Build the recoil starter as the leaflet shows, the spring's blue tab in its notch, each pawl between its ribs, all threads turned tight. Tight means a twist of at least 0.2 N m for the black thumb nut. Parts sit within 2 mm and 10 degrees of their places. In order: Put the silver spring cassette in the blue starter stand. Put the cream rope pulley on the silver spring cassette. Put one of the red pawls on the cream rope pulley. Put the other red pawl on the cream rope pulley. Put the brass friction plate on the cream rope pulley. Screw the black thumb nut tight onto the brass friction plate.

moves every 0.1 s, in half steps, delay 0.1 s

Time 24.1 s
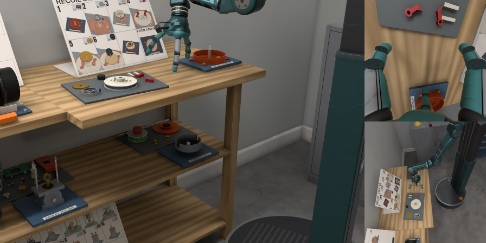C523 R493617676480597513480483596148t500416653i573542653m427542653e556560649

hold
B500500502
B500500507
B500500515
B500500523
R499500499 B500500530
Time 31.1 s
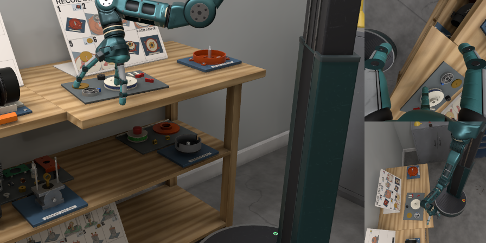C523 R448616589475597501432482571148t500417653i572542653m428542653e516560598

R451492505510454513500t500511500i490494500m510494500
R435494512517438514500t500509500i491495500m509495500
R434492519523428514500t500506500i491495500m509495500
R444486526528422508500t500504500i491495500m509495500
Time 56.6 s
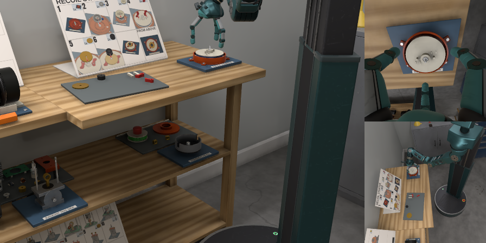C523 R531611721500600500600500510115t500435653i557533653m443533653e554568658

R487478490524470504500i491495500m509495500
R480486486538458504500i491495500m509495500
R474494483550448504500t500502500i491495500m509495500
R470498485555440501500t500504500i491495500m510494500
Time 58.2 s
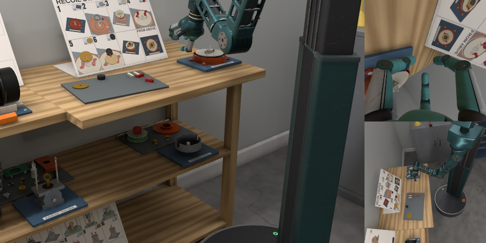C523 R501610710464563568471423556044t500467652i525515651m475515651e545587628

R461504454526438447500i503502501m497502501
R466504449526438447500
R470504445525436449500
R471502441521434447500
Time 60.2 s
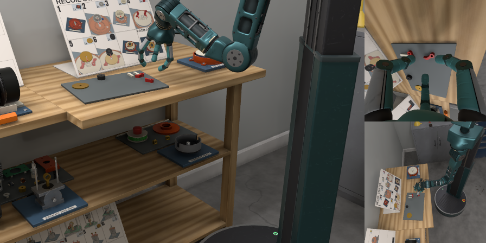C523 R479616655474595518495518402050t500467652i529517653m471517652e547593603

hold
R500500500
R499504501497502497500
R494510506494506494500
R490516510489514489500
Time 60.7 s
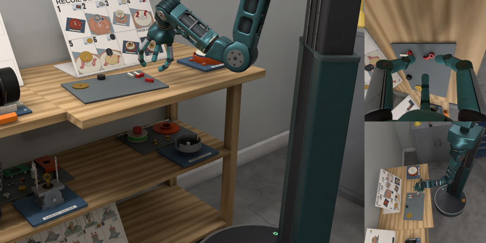C523 R479616655475595518494517402050t500467652i529517653m471517652e547593603

R489522511483522483500
R489524511480526480500
R490528510479530476500
R492530509481528479500
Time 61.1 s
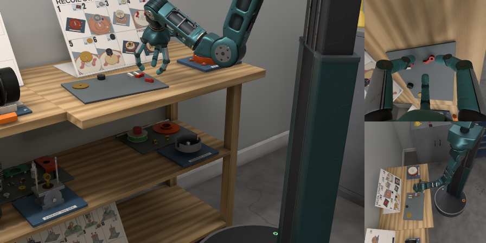C523 R477621657487599510482507402050t500467652i529517653m471517652e537591608

R494530506487520485500
R499528501493512490500
R500524500
R500516500
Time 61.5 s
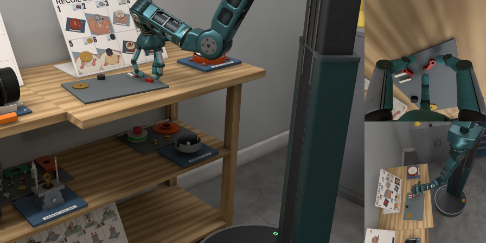C523 R476627658500600500468500405050t500467652i529517653m471517652e528587613

hold
hold
hold
Ri496498501m504498501
hold
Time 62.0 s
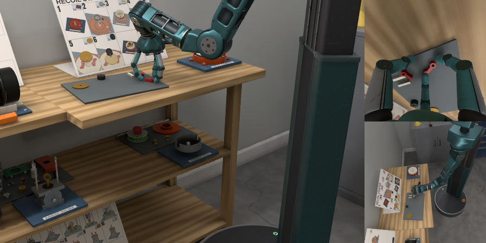C523 R476629658500600500467500406050t500467652i529517653m471517652e528587612

Ri496497500
Ri494497499m505497499
Ri494497499m505497499
Ri495497499
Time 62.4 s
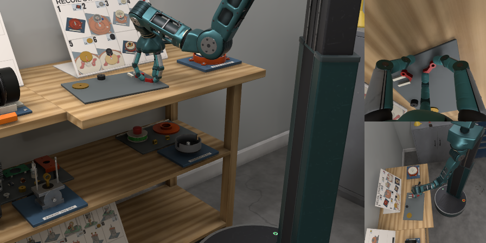C523 R476629658500600500467500406042t500467652i524514653m476514653e528587612

Ri495497499m506497499
Ri494497499
Rm506497499
Ri493496498m507496498
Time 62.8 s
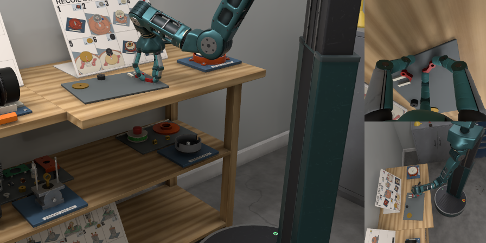C523 R476629658500600500467500406040t500467652i522513654m477513654e528587612

Ri492495497m508496497
Rm508495497
R500498500
R500486500
R503472503
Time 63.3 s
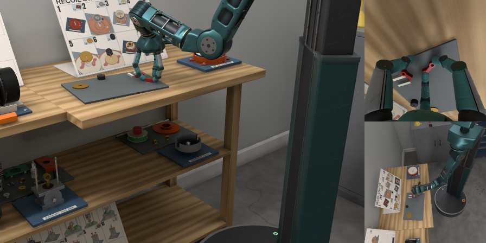C523 R476629658500600500467500406040t500467652i522513653m478513653e528587612

R511456514503502503500
R524446529504506507500
R546444551510510513500
R561450569517512517500
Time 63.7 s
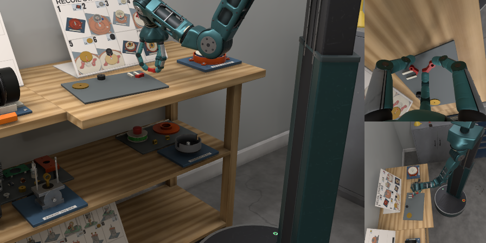C523 R480619662496600503465501407040t500467652i522513653m478513653e529587614

R571460579523514520500
R573466583526516520500
R574474584521518515500
R573480586518520510500
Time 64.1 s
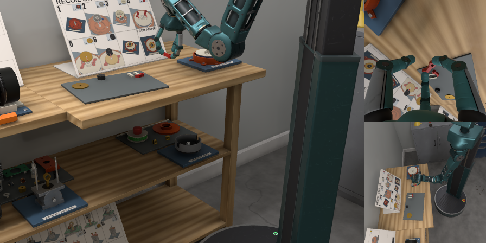C523 R494611679484597520454510412040t500467652i522513653m478513653e538590615

R571484587513520504500
R573486588507520499500
R573490591497520494500
R573494591487520490500
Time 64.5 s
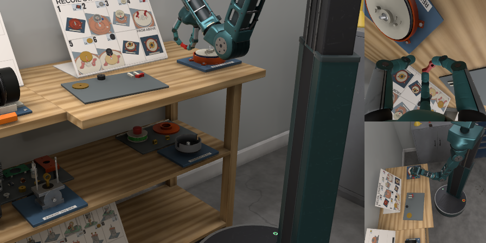C523 R510608697485595528442515420040t500467653i522513653m478513653e542589620

R571498593479520487500
R571504593473518487500
R569510587472516489500
R563514579474514492500
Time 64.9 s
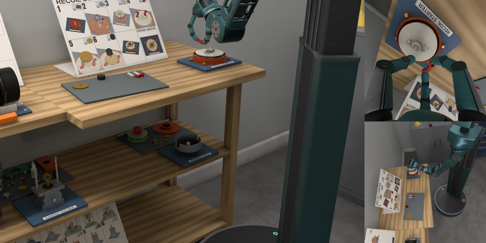C523 R525608716495599513432507427040t500467653i522513653m478513653e540581638

R551522562482510493500
R537528545487506496500
R520530525
R507524510
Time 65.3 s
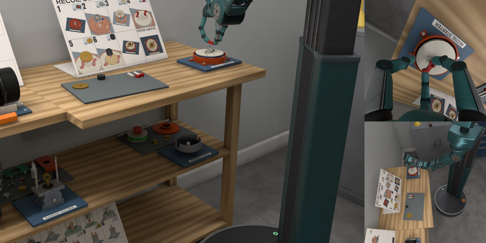C523 R535613728500600500428500431040t500467653i522513653m478513653e542570654

R501516501
hold
hold
hold
R499502499
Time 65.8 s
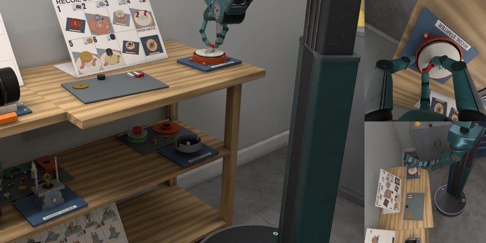C523 R536616729500600500428500431040t500467653i522513653m478513653e542570654

R499504499
R500506500
R501506499
R501508499
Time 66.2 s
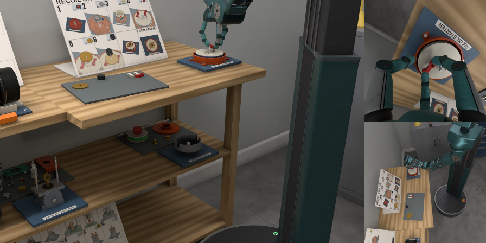C523 R536617729500600500428500431040t500467653i522513653m478513653e542570654

R500510500
R500510500
R500508500
R500508500
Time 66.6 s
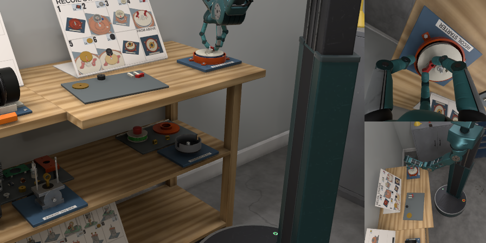C523 R536619729500600501428500431040t500467653i522513653m478513653e542570654

hold
R500502500
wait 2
Ri499499500m501499500
Ri499500500m501500500
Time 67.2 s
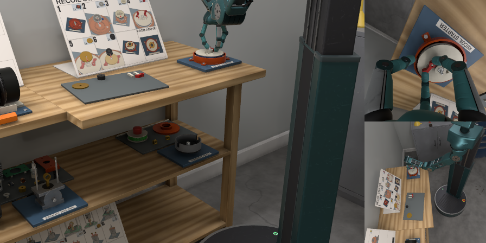C523 R536620729500600500428500431040t500467653i522513653m478513653e543571654

Rt500499500i501500500m499500500
Rt500498500i501501500m499501500
R500496500t500497500i502501499m498501499
R500492500t500496500i502501499m498501499
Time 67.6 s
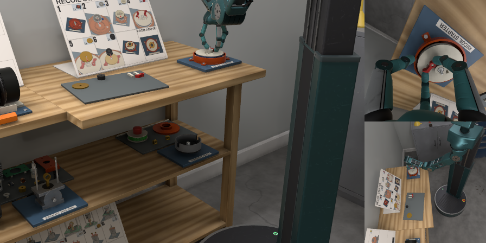C523 R536620729500600500428500431043t500465653i524514654m476514654e543570654

R500480500t500498500i503502500m497501500
R497470494t500501500i506503500m495503500
R481460479504496501500t500503500i504502500
R463458458511492503500t500504500m497502499
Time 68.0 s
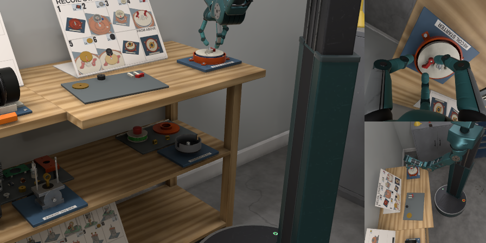C523 R535615728500600501428500431050t500463653i528516653m473516653e542570654

R443468435523484505500i501500499
R429478419531478508500m500500499
R420488407533472510500
R417494407530470510500
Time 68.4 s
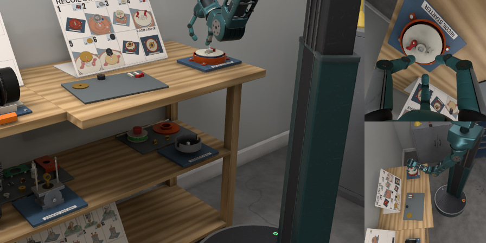C523 R522608715494598518437511423050t500467653i529517652m471517652e541580640

R419502409520470508500
R417504410511468506500
R417506413503466503500
R417508413499466501500
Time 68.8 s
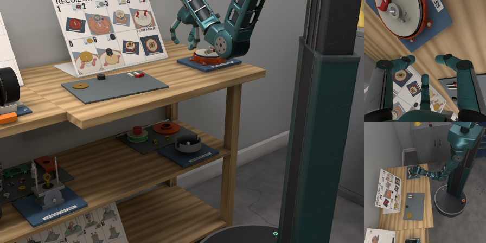C523 R505608696484594529455519413050t500467653i529517652m471517652e542589621

R417512413496468504500
R417514413496470504500
R422514417496472504500
R429518424499476501500
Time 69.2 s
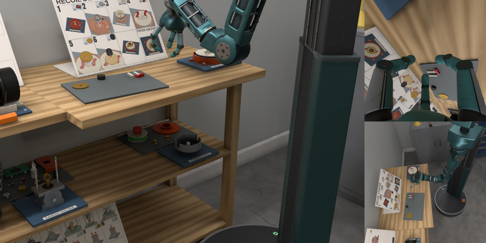C523 R487610678477594523475517405050t500467653i529517652m471517652e542591612

R440520435500482500500
R451518449500488500500
R467516465500492500500
R480516480
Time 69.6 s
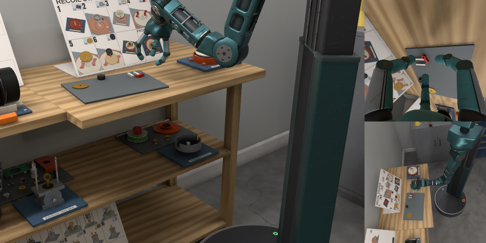C523 R475614665474594520487517402050t500467653i529517652m471517652e540591608

R490510490
R497504497
hold
hold
R496506504497498497500
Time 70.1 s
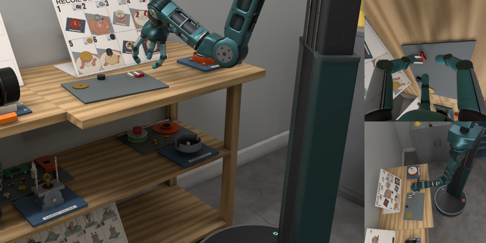C523 R473616663474594520488517402050t500467653i529517652m471517652e540592607

R490514507493498490500
R485520510487496482500
R483524511484496476500
R485528513481496473500
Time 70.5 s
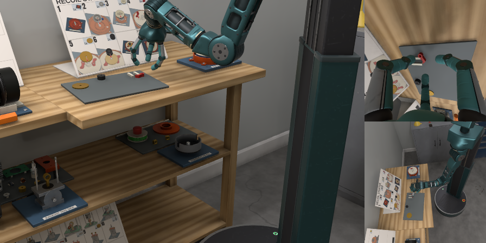C523 R472619664480597515490513401050t500467653i529517652m471517652e536590610

R487530510481494473500
R492530506486496480500
R496530501490498487500
R500526500
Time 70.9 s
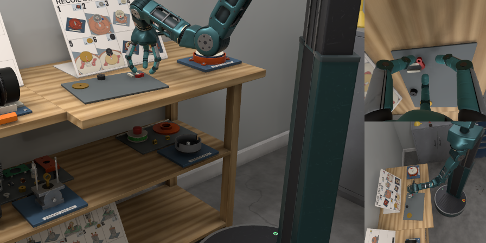C523 R470626666498600501495501400050t500467653i529517652m471517652e525584617

R500518500
R500510500
hold
hold
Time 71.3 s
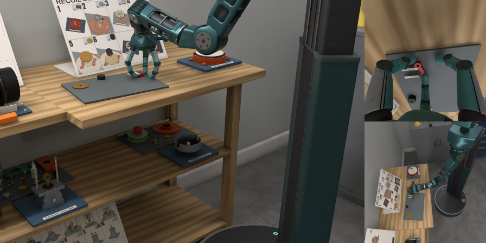C523 R470629666500600500495500400050t500467653i529517652m471517652e525584617

hold
Rt500507500i507504501m504498501
hold
Rt500507500
Rt500503500i506503500m505497500
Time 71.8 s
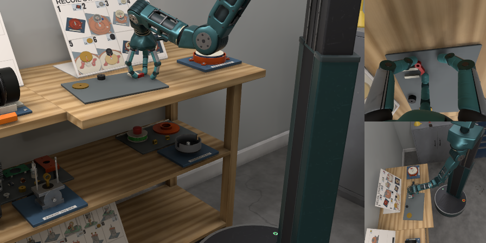C523 R470629666500600500495500400048t500473653i534520653m474515653e525585617

Ri506503499m506497499
hold
Rt500502499i506503499m506496498
Rt500503499m507496498
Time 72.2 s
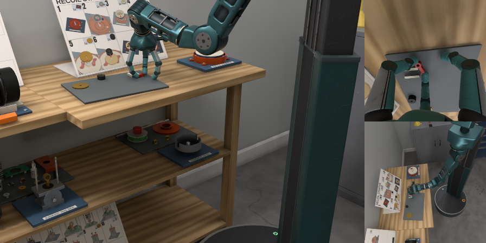C523 R470629666500600500495500400050t500474653i540523653m477514653e525585617

Rt500504498
Rt500505498m507496498
Rt500506498m507496498
hold
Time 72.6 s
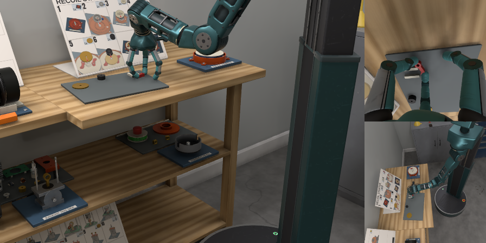C523 R470629666500600500495500400051t500474652i543525652m478513653e525585617

R500496500
R500484500500502500500
R501472501501506501500
R507466504506524508500
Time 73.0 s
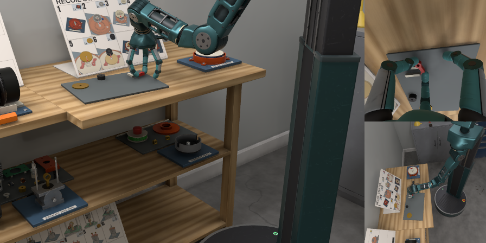C523 R470627666500600500494500400051t500474652i543525652m477513653e525584617

R511466508510544518500
R519470515514562528500
R526476522516570535500
R530484527513574541500
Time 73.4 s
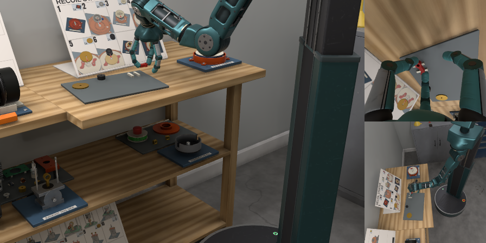C523 R472620669486598511461505408051t500474652i543525652m477513653e527585616

R531488528512576545500
R530492529509574548500
R531496531505574549500
R531498531500572551500
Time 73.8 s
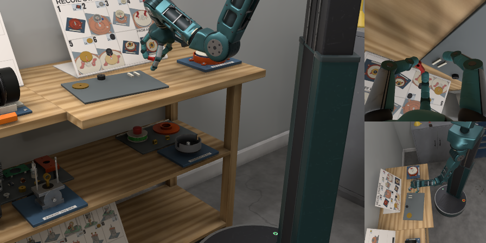C523 R479618676464587534417486447051t500474652i543525652m477513653e536589613

R530498532498572554500
R531500534495570554500
R533502532489568554500
R534500534483566554500
